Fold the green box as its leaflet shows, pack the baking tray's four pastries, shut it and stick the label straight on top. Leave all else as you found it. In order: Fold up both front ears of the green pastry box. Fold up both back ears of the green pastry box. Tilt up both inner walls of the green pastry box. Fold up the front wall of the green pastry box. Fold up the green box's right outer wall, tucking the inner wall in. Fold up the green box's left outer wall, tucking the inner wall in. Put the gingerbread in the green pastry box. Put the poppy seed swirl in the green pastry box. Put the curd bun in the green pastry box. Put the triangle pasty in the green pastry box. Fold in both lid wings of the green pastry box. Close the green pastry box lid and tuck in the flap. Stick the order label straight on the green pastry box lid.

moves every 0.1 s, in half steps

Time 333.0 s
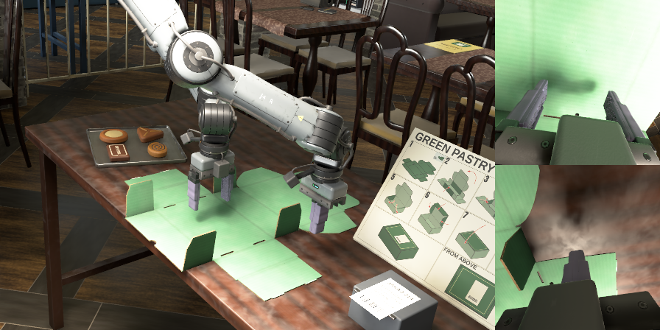C525 R554677543500600500562500422000e482580525 L493683576500600500421500438084e454600651

hold
R499500497 L497520501
R497502497 L497538501
R495520502502500501500 L500538500
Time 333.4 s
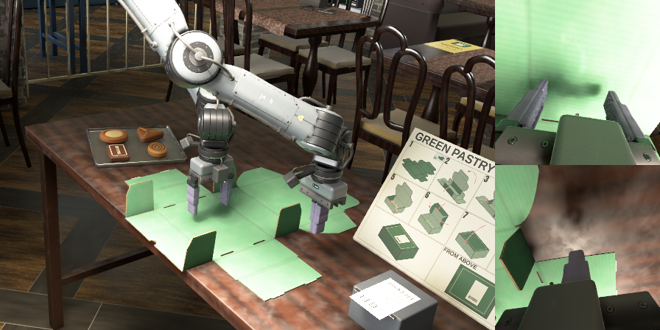C525 R554677543500600500562500421000e481581525 L492687576500600500421500438084e456599651

R492540507504500502500 L501530498
R493542510504500502500 L500522500
R495534506 L499514502
R497524503 L500512500
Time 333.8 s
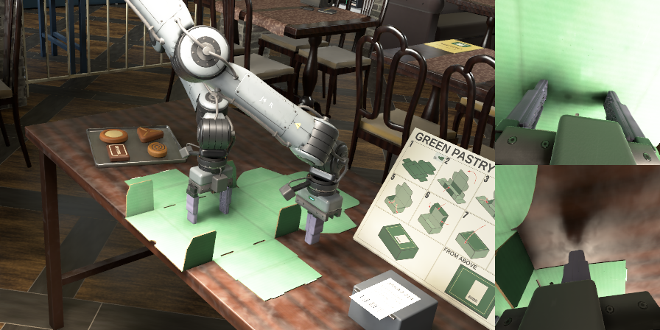C525 R552685544499600502562502421000e485578529 L492692576500600500421500438084e457599649

R495516506 L500512500
R493510510500500500500 L500514500500500500500
R491506511
R494502508
